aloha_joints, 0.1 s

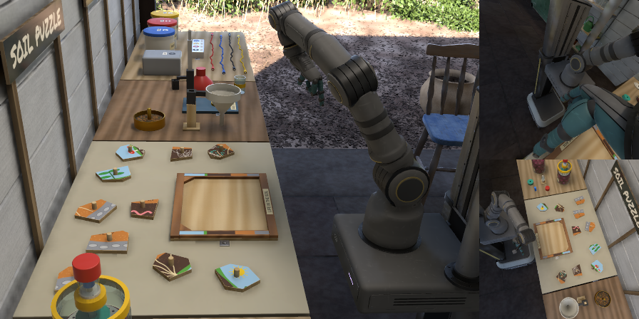R joints -4 30 -81 76 10 115 172, 224 -296 1139, -13 -39 -91, -47 83 -29, 61, tips 13 -11 103, 13 89 104, 5 36 63. Torso joints 521. Base. Camera 511 1032 1630, -7 -88 -46, -100 6 3
[-0.071, 0.522, -1.417, 1.327, 0.176, 2.010, 2.994, 0.75, 0.013, -0.011, 0.103, 0.013, 0.089, 0.104, 0.005, 0.036, 0.063, 0.521, 0.000, 0.000, 0.000]

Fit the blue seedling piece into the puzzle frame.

[-0.074, 0.518, -1.421, 1.332, 0.172, 2.008, 2.992, 0.75, 0.013, -0.010, 0.103, 0.013, 0.089, 0.104, 0.005, 0.036, 0.063, 0.521, 0.043, -0.004, -0.009]
